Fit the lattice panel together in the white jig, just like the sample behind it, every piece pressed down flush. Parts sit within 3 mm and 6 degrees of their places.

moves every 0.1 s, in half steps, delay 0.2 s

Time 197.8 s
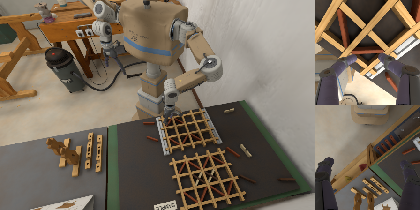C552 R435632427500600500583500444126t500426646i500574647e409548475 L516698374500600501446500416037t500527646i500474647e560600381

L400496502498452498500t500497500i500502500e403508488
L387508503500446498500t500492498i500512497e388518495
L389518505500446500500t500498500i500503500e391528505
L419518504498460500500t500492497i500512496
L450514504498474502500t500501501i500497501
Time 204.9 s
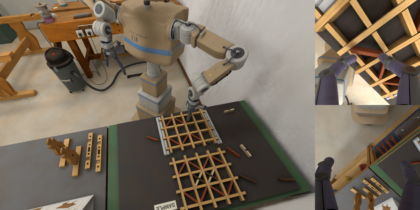C552 R435632427500600500583500444126t500426646i500574647e408548475 L550697381500600500456500410042t500530646i500471646e593599398

L500516504500506500500
L500520504
L500520504
L500520502
L500520502i500500501
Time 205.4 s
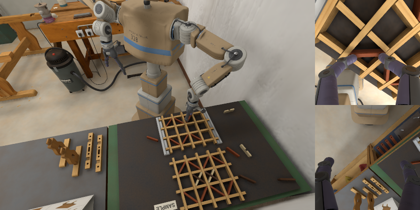C552 R435632427500600500583500444126t500426646i500574647e408548475 L550701381500600500444500417042t500530646i500471646e591600397

L502514502i500500501
L502508504
L502486504t500498500i500503501
L502464504t500494499i500507499
L500464504t500501500i500499500
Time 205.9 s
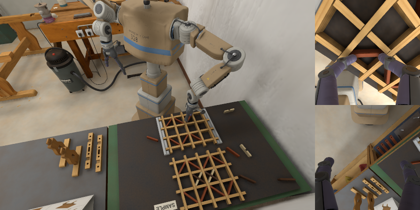C552 R435632427500600500583500444126t500426646i500574647e409548475 L550702381500600500444500417041t500529646i500471646e591600396

Lt500502500i500498500
hold
hold
hold
hold
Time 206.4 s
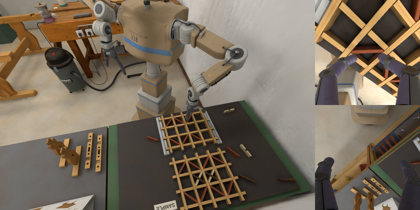C552 R435632427500600500583500444126t500426646i500574647e408548475 L550698381500600500444500417041t500529646i500472646e592599397

L486492495498498500500t500491500i500509500
L469486486498496502500t500493499i500511498
L444488470496494502500t500497500i500503500
L419494454494492502500t500497501i500503501
L404496444494490502500t500490497i500514496e416508445
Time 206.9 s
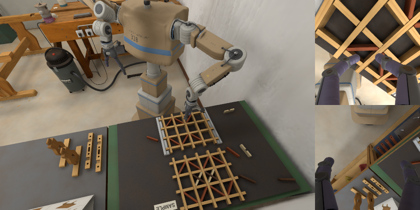C552 R435632427500600500583500444126t500426646i500574647e408548475 L546696379500600499446499416027t500522645i500479645e591599396

L394496440494488504500t500497500i500503500e406506448
L396496440492488503500t500491497i500513495e403504456
L392496439492488503500t500503502i500494502e399508464
L394496440492488503500
L396498442494490504500
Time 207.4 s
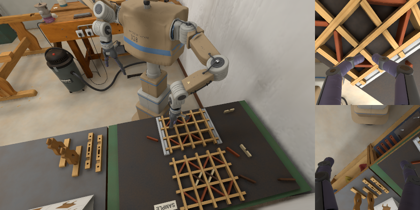C552 R435632427500600500583500444126t500426646i500574647e408548475 L520696363498600494454493411010t500515644i500488644e569601383

L402504444494490504500
L410512451492490503500
L437516465494492504500
L460514479496494504500
L483506491496498502500
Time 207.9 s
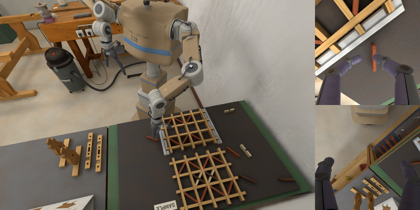C552 R435632427500600500583500444126t500426646i500574647e409548475 L494698348496599489463488408021t500519646i500481646e541604379

hold
hold
hold
L502522504t500495500i500504500
L504542504
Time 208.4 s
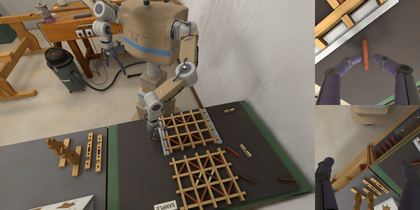C552 R435632427500600500583500444126t500426646i500574647e409548475 L490700345495599487465486407022t500519646i500481646e535606380

L504532504500498500500t500495500
L500508504t500495500i500504500
Lt500495500i500504500
Lt500495500i500504500
Lt500497500i500501500
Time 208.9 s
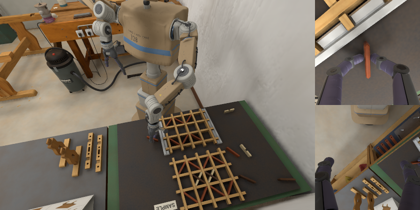C552 R435632427500600500583500444126t500426646i500574647e409548475 L491707345495599487466486407009t500511646i500486646e533610381

L502494504t500490495i500515493
L502486504t500479488i500531482
L500476504t500472482i500541472
L498464504t500474483i500540473
L502456504t500474483
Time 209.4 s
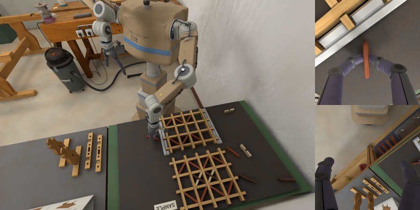C552 R435632427500600500583500444126t500426646i500574647e409548475 L491704345495599487466486407003t500508645i500488645e534609381

L515452509500502500500
L533458519502504498500
L560474533502506498500
L587488547504508496500
L608496555506508496500
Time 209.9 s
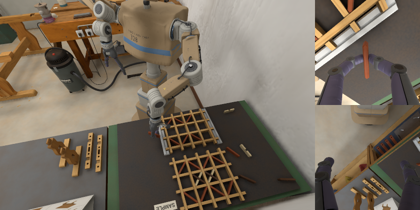C552 R435632427500600500583500444126t500426646i500574647e409548475 L497695349495599487463487408003t500507645i500488645e545603379

L616498559506508496500e609490521
L618498559506510496500e604486528
L616498559506510496500
L620498562508510497500
L616498561508510497500
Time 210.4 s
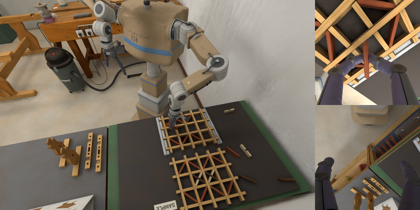C552 R435632427500600500583500444126t500426646i500574647e409548475 L525695362497600492456491411003t500507645i500488645e568601383

L616498559506510496500
L616498559506508496500
L610504557506508498500
L598510550504508498500
L571512536504508498500
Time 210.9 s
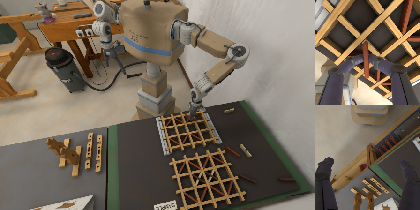C552 R435632427500600500583500444126t500426646i500574647e408548475 L556695377499600497449497414003t500507645i500488645e595598399

L544512524
L519506512
L506500506500500498500
hold
hold
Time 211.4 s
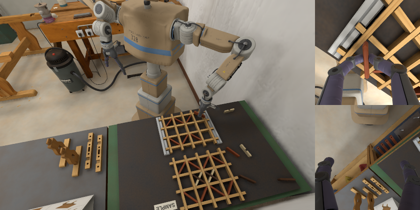C552 R435632427500600500583500444126t500426646i500574647e408548475 L570698384500600500445500417003t500507645i500488645e604596410

hold
hold
hold
L498496500
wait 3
L498500500502500500500t500475484i500540472
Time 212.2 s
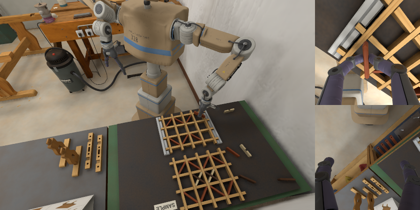C552 R435632427500600500583500444126t500426646i500574647e408548475 L570698383500600500445500417003t500507645i500488645e604596410

L498504498
L496504500498500494500
L496504502495500490500
L498504504495500492500
L498506504
L498504506
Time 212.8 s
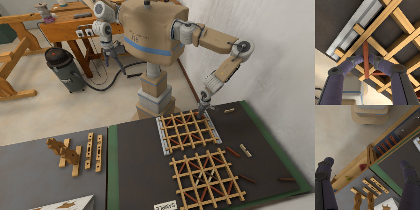C552 R435632427500600500583500444126t500426646i500574647e408548475 L569700382504600499445502417003t500507645i500488645e602597407

L498504506
L498510504504500504500
L500514502505500508500
L500510502
L500504504502500504500
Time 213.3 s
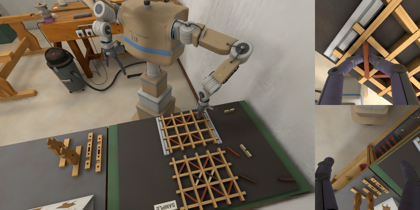C552 R435632427500600500583500444126t500426646i500574647e408548475 L569702383504600500445502417003t500507645i500488645e601597406

hold
hold
L500500504t500480489i500532481
L500498504t500493497i500512495
Lt500501500i500499500
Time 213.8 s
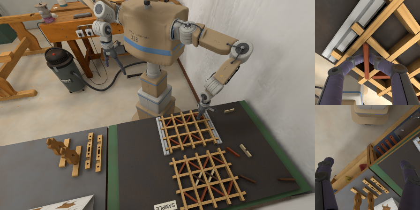C552 R435632427500600500583500444126t500426646i500574647e408548475 L569703383501600501445502417004t500508645i500488645e601597407

L498496502500498500500t500503500i500497500
L498482504498488500500t500504500i500496500
L498468504498472500500t500520500i500483500
L500466506500446500500i500482501
L498474506500424500500t500514501i500489501
L498484506500412500500
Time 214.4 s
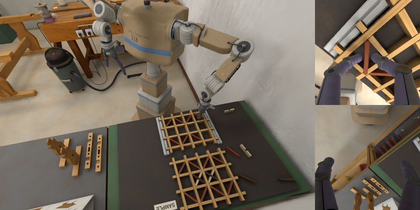C552 R435632427500600500583500444126t500426646i500574647e408548475 L569699383501600501464501407035t500525645i500474646e603596409

L496492506500410500500i500501500
L496496506500406500500
L496498506498408500500
L498498506498410500500
L498498506500414500500
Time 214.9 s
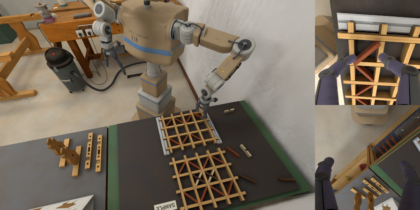C552 R435632427500600500583500444126t500426646i500574647e408548475 L568697384500600500544500410043t500530646i500471646e603595410

L498500506500434500500
L498504504500458500500
L500510504500478500500
L500516504
L502518502
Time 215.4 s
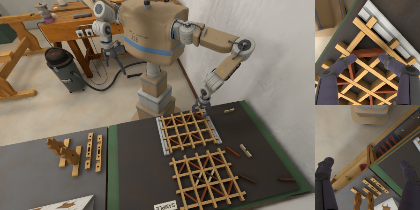C552 R435632427500600500583500444126t500426646i500574647e408548475 L568698384500600500583500444042t500530646i500471646e603596409

L502522502i500500501
L502524502t500499500
L500524502
L500518502
L500508502
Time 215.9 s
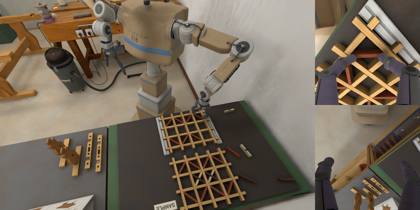C552 R435632427500600500583500444126t500426646i500574647e409548475 L568702385500600500583500445042t500529646i500470646e602597407

L500486502t500496500i500506500
L500464502t500492498i500511498
L500464502t500501500i500499500
hold
hold
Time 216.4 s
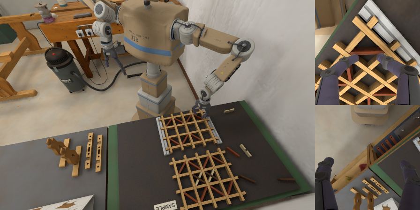C552 R435632426500600500583500444126t500426646i500574647e409548475 L568699384500600500583500445031t500524645i500477645e603596409

hold
L512492505500506500500t500496500i500504500
L531488510500514500500t500498500i500501500
L561490519500526500500t500492498i500512497
L586494523500536500500t500496500i500504500
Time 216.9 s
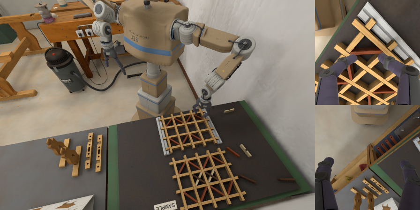C552 R435632427500600500583500444126t500426646i500574647e408548475 L571697385500600500580500441037t500527646i500473646e605594412

L606496526500542500500t500496501i500503501
L614496529498542500500t500498501i500502502
L618498529498544500500t500497499i500506499
L614498529498544500500t500484494i500524491e513482541
L608508529500542500500t500494498i500508497
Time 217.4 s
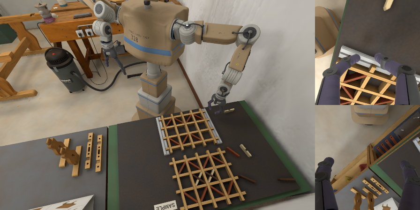C552 R435632427500600500583500444126t500426646i500574647e408548475 L595696391500600500558500418026t500521646i500479647e611588424

L596518526500540500500t500489496i500515494
L569518519498530498500t500508504i500488505
L543514511498520498500
L521506508
hold
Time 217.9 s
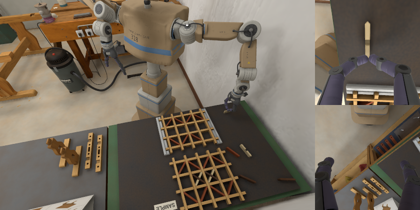C552 R435632427500600500583500444126t500426646i500574647e408548475 L620701396500600500526500404013t500516645i500487645e613585429

Lt500501500
hold
L498500502t500494500i500505500
L498518502500502500500t500495500
L498532502t500495500i500505500
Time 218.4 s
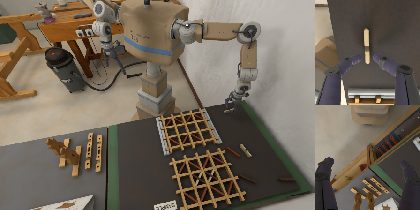C552 R435632427500600500583500444126t500426646i500574647e408548475 L621701396500600500525500403020t500518646i500482647e613585429

L498522502t500495500i500505500
Lt500495500i500505500
Lt500495500i500505500
Lt500494497i500509496
Lt500484491i500525486
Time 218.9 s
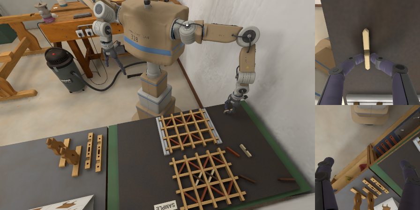C552 R435632427500600500583500444126t500426646i500574647e408548475 L621706396500600500524500403007t500511647i500488647e612588426

Lt500474484i500538474
L500488502t500472482i500540471
L500476504t500472483
L500462504
L498454504
